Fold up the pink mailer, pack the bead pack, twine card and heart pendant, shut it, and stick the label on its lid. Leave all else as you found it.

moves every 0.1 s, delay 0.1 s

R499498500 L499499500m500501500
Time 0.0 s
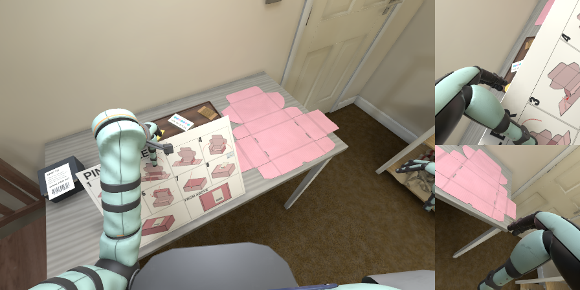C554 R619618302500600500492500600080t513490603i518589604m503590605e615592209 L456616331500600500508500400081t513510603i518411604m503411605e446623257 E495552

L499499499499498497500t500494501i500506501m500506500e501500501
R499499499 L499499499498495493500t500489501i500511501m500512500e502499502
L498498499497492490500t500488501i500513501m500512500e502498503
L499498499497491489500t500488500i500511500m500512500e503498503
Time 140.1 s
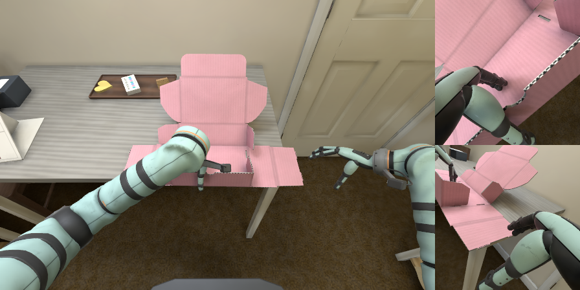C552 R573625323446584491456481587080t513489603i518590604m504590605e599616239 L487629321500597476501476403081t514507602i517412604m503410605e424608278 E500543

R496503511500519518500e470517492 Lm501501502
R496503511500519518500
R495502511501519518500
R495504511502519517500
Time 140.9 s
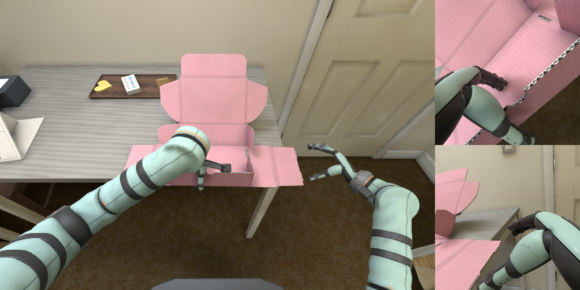C552 R568631333418548531517470594080t513489603i518590604m504590605e574627231 L487629321500597477501477403081t514507602i517412604m504410606e424608278 E500543

R487500499488510505500e503500486
R491492501482506507500e526495493
R494487501479504509500e532492501 Lm500501501
R494484501479504510500e524493508
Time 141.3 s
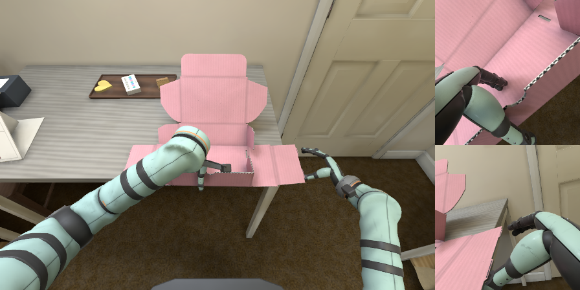C552 R563632333418546535533488593080t512489603i518590604m504590605e575627225 L487629321500597476501476403081t514507602i517412604m504410605e424608278 E500543

R490483503479504511500e515496515 Lt500499500
R484482506481503512500
R480483513485499510500
R476486519488495508500t502500500
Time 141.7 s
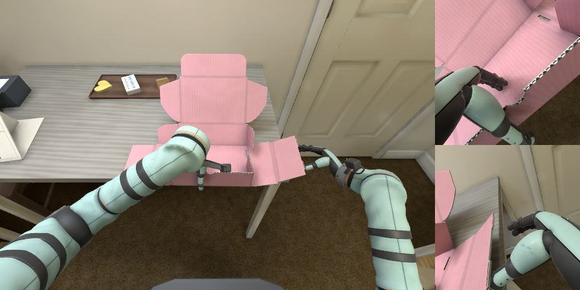C552 R557624335412540525537526589080t511489603i518590604m504590605e584624235 L487629321500597476501476403081t514506602i517412604m503410605e424608278 E500543

R475490523490493507500
R475493526491491506500t503500500
R475495527491489506500
R475497526491487506500e494485545
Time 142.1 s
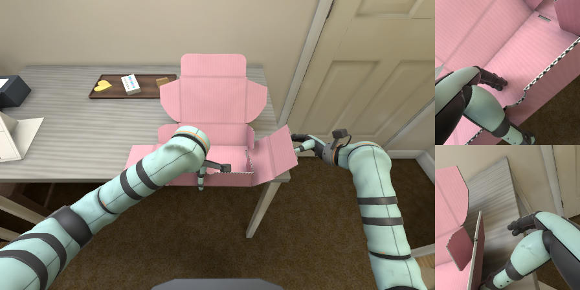C552 R547621343406534510524541588080t512489603i518590604m504590605e585621248 L487629321500597477501477403081t514506602i517412604m503410605e424608278 E500543

R474499525492484506500
R473500523492481506500
R473500518492480506500t502501501 Lt499500500
R474499513492481508500
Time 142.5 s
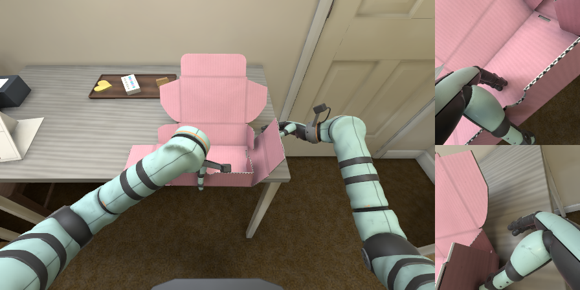C552 R536620354405524481497554584080t513488603i518590604m504590605e582612269 L487629321500597477501477403081t514506602i517412604m503410605e424608278 E500543

R477498506491484509500t502503501
R481497499491489509500
R488496491492497506500
R494495486492504502500t502502501
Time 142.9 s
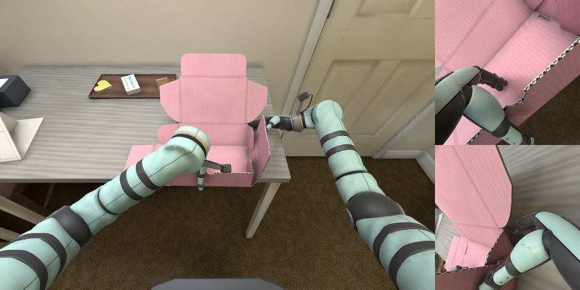C552 R526619356411506456468562572080t513489603i518590604m504590605e575602284 L487629321500597477501477403081t513506602i517412604m503410605e424608278 E500543

R497494483492507501500
R496494483493508500500
R494495488494510496500 Lt501500500
R492495493495513492500t499499499e503511484
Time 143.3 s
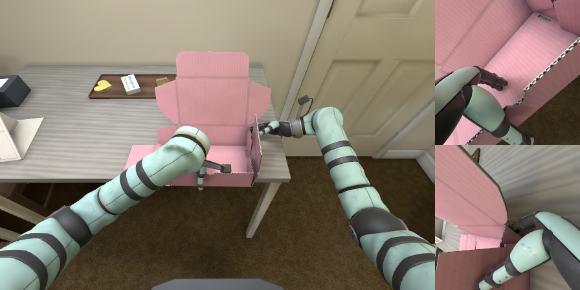C552 R523617349406500465475570567080t515491604i518590604m504592605e579610273 L487629321500597477501477403081t513506602i517412604m503410605e424608278 E500543

R492495496497514491500m499497500
R492496497498514490500
R491497497499513489500t500498500m498496501
R490498497501512488500
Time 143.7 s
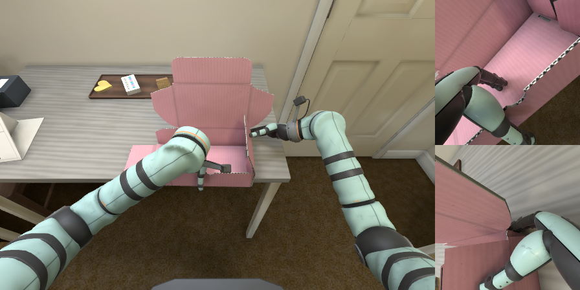C552 R521616348402511483497574567080t513490603i518590604m504592604e580613269 L487629321500597477501477403081t514507602i517412604m503410605e424608278 E500543

R490501496505510487500m498495501
R491504495508506486500t501501500
R493506495510502487500m498495501
R495507496511498487500t499502500 Lm501501501
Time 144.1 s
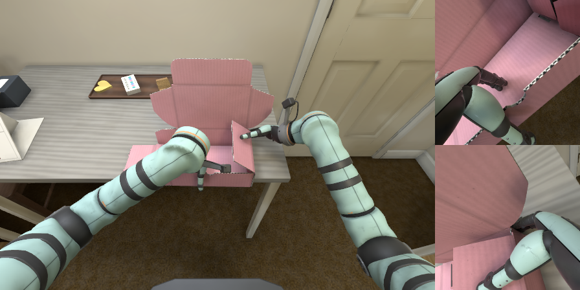C552 R518617347405530499521568571080t514488603i518590604m504591605e580615266 L487629321500597477501477403081t514506602i517412604m503410605e424608278 E500543

R496507496511495488500t497502500
R498506496510494490500t496503500
R499504497506496494500t495503500
Rt494503501
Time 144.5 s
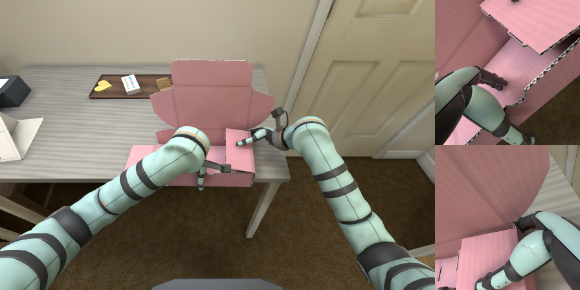C552 R517620346411546500526550583080t517491603i518590604m503588605e581616264 L487629321500597477501477403081t514506602i517412604m504410605e424608278 E500543

R500502499t493504501
R500502499500500499500t493504501m499498500
Rt492504500m499499500
Ri499499500
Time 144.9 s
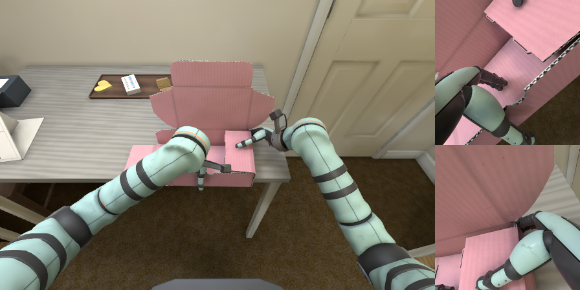C552 R517621346412547501527549583080t516493604i518590604m503589605e581616263 L487629321500597477501477403081t514506602i517412604m504410605e424608278 E500543

Rt492503500
Lt499500500
Rt492502499
Rt492501499i500501500m500499501
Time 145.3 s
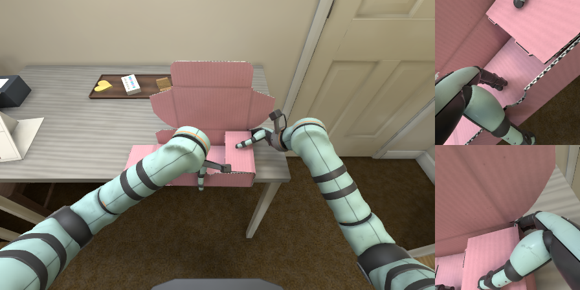C552 R517621346412547501527549583080t514494604i517589604m503589605e581616263 L487629321500597477501477403081t514507602i517412604m504410605e424608278 E500543

hold
Rt493502500 Lm500500501
R501501500
Ri501498501
Rm500499500
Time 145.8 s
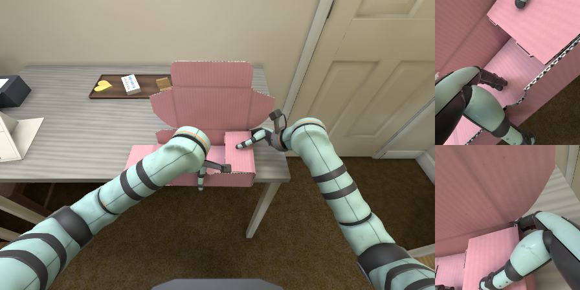C552 R517621346412547501527549583080t513494603i517590604m503589606e580616264 L487629321500597477501477403081t513507602i517412604m504410605e424608278 E500543

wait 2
Rt494502499m500500499
Lm500500501
Ri500498501
Rt495502500i499498501
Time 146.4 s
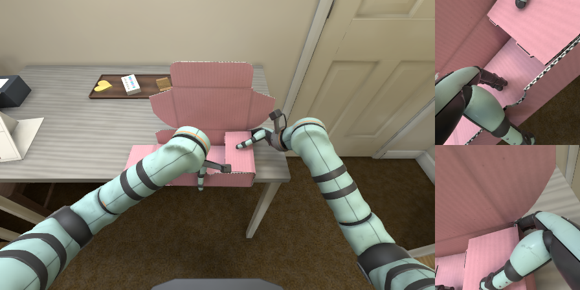C552 R517621346412547501527549583080t513494603i518590604m504589605e580616264 L487629321500597477501477403081t513507602i517412604m504410605e424608278 E500543

hold
hold
Rm500501500 Lt500499500
hold
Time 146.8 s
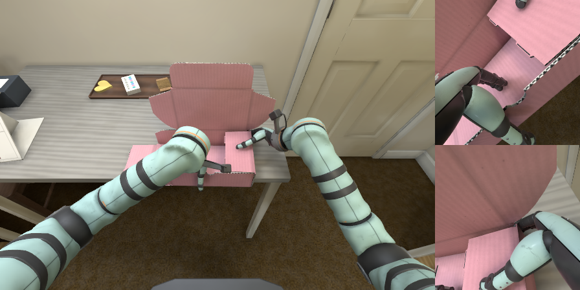C552 R517621346412547501527549583080t513493603i517588605m503590605e580616264 L487629321500597477501477403081t513506602i517412604m504410605e424608278 E500543

Rt495502500
hold
Rt496502500 Lm499500500
Ri501500500
hold
hold
Ri500501500 Lm500501501
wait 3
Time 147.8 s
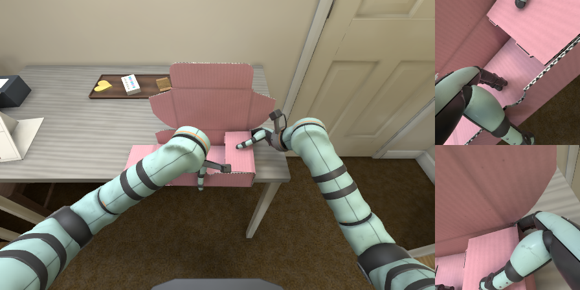C552 R517621346412547501527549583080t513494603i518589604m503590605e580616263 L487629321500597476500476403081t513506602i517412604m503410605e424608278 E500543

hold
Rt496502500i499500500 Lt501500500
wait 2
L499491497
Ri500499500 L499478495498501500500
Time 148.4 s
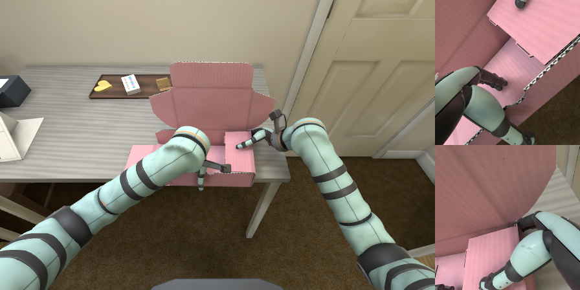C552 R517621346412547501527549583080t513494603i518590604m503590605e581616263 L487629321500597476501476403081t514507602i517412604m503410605e424608278 E500543

L499468494499506500500t499502502e492480518
Rt497502500i500499500 L498463493501512500500t499504502e482467525
L498461492502519499500m500499500e481467522
L500463492503524499500e489480513
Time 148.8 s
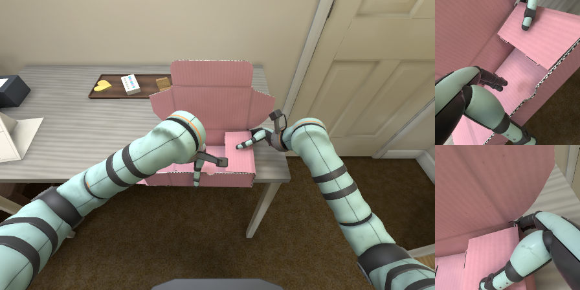C552 R517621345412547500527549583080t513493603i517589604m503590605e581616263 L486615318497597477487477403081t513510603i517412604m503411606e420600284 E500543

L508472495506525498500
Ri500501500 L517483498509525496500
L524494500510524494500
L530502502511522492500
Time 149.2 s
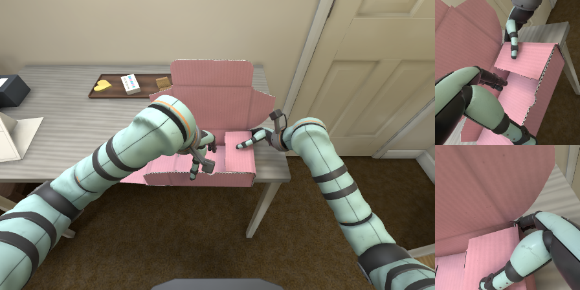C552 R517621345412547500527549583080t513493603i518590604m503590605e581616263 L491605317495599489451488413081t513510603i517412604m503410606e420597286 E500543

L536507502513521491500
Ri500498501 L540510500513520490500
L536510499510515491500
L527508498507510492500
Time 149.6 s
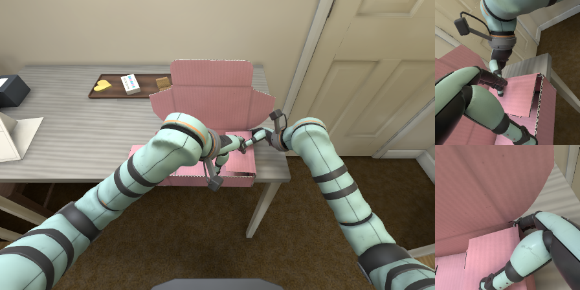C552 R517621345412547500527549583080t513493603i518590604m503590605e581616263 L508609318507599507427510433081t513510603i517412604m503410606e428607280 E500543

Ri500498501 L515504498504505495500
Rt498502501 L504501499
hold
hold
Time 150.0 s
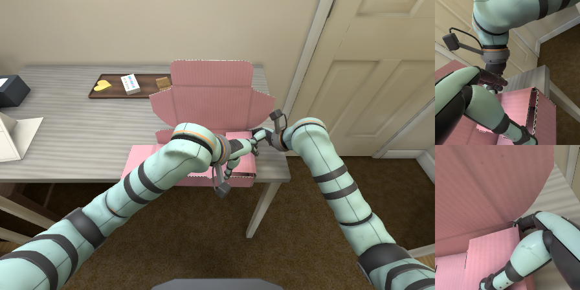C552 R517621345412547500527549583080t513493603i518589604m503590605e581616263 L513611318513598511423517438081t513510603i517412604m503410606e431610277 E500543

hold
Rt498502500
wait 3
Rt499502500
Rt499501500
hold
hold
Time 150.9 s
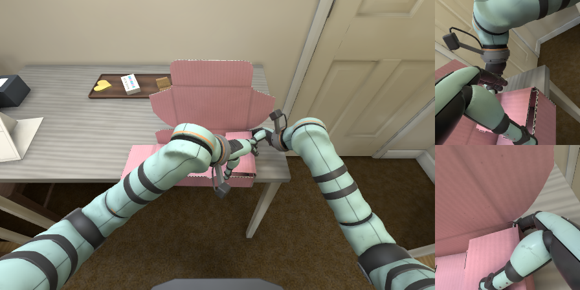C552 R517621345412547500527549583080t513493603i518589604m503590605e581616263 L513611318514598511423517438081t513510603i517412604m503410606e430610277 E500543

hold
Rt498502500
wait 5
L499505498
L498512498
L498511498
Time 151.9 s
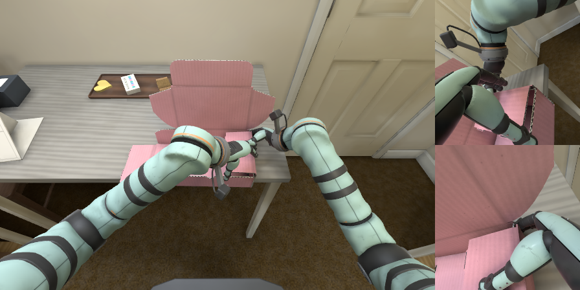C552 R517621345412547500527549583080t513493603i518589604m503590605e581616263 L513613318514598511423517438081t513510603i517412604m503410606e430610276 E500543

L498508499500501500500
L498506500500502500500
L497505500500503500500m500501500
L498505500m500502500
